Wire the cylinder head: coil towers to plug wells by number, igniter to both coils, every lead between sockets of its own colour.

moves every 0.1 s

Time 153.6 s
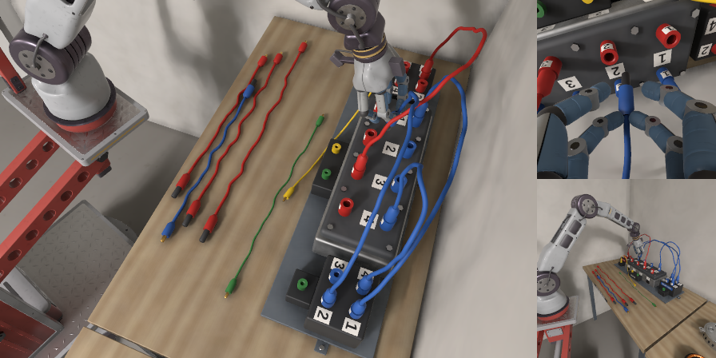C557 R563661390542590490551485585032t518476647i518524646m482510645r482489645e450574420

R525496486485489497500
R519500489488492498500
R513501493492495498500
hold
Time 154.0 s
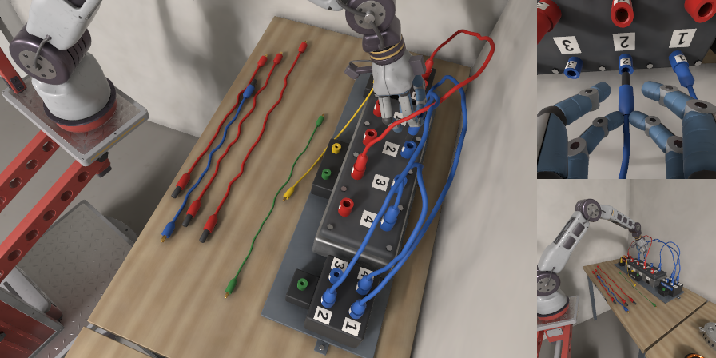C557 R571660385546587481540499592032t518476647i518524646m482510645r482489645e454578419

R502500499
R500500500500500500500
hold
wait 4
R499501500
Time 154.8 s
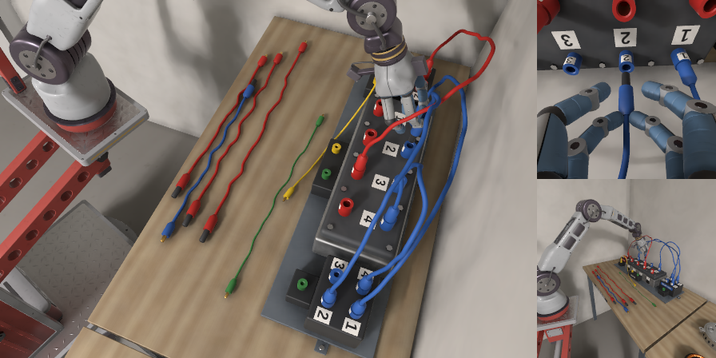C557 R572660385546586480539500592032t518476647i518524646m482510645r482489645e455578419

hold
hold
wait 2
R502501501
R503503501
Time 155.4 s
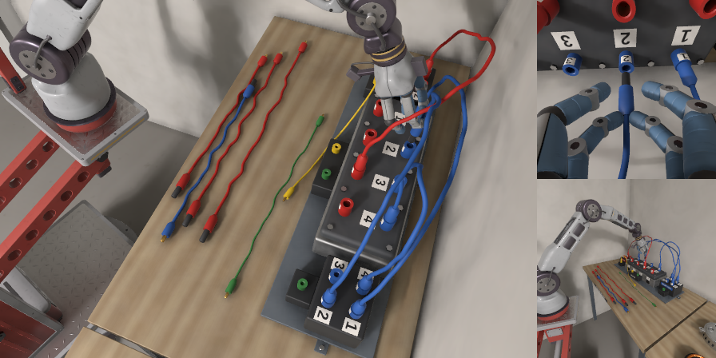C557 R572661385546586480539500592032t518476647i518524646m482510645r482489645e455578419

R502506501
R501508500
R501509500
R501509500
